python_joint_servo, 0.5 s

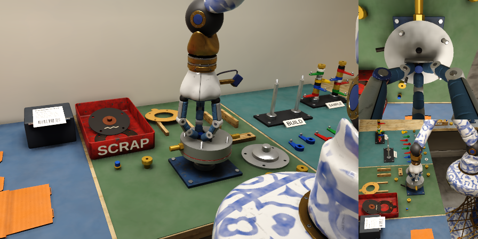R joints 44 35 49 122 -40 42 -108, 441 -24 99, -1 0 -100, -76 65 0, 10, tips 0 -15 147, 14 8 146, -7 5 143. Torso joints 573. Base. Camera -65 379 429, 75 -52 -42, -56 -83 3
arm.servo_j([0.773, 0.605, 0.858, 2.126, -0.706, 0.730, -1.883])
arm.gripper.move(0.010)
arm.move_thumb(0.000, -0.015, 0.147)
arm.move_index(0.014, 0.008, 0.146)
arm.move_middle(-0.007, 0.005, 0.143)
torso.move(0.573)
base.move(0.000, 0.000, 0.000)

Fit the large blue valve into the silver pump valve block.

arm.gripper.move(0.017)
arm.move_thumb(0.000, -0.019, 0.147)
arm.move_index(0.017, 0.010, 0.147)
arm.move_middle(-0.010, 0.007, 0.143)
